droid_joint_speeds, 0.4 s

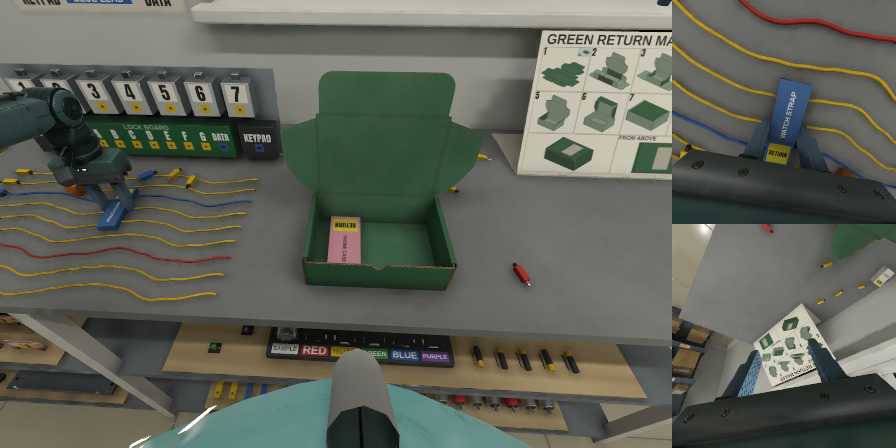R joints 138 51 -103 92 -89 104 -112, 490 -337 390, 43 -27 -86, 55 84 0, 65. L joints 89 49 -106 47 101 -78 5, 559 486 13, 0 -1 -100, -14 99 0, 36. Torso joints 255. Base. Head 3 46. Camera 110 5 444, 70 4 -71, 6 -100 0

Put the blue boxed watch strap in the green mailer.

[0.00, 0.00, 0.00, 0.00, 0.00, 0.00, 0.00, 0.41, 0.05, 0.02, 0.01, 0.03, -0.02, -0.05, 0.02, 0.76, 0.000, 0.000, 0.000, 0.000, 0.00, 0.00]
